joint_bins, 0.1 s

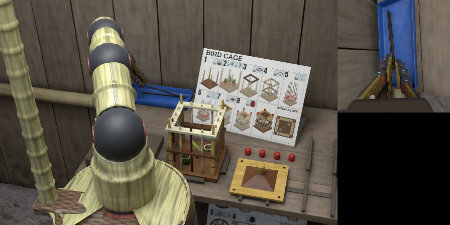R joints -22 71 16 39 -41 45 149, 892 211 97, 42 -33 -85, -88 7 -46, 6. Torso joints 372. Base. Camera -889 -359 1261, 79 20 -58, 22 -97 -4

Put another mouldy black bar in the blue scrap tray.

131 134 125 125 139 119 116 0 128 128 128 128
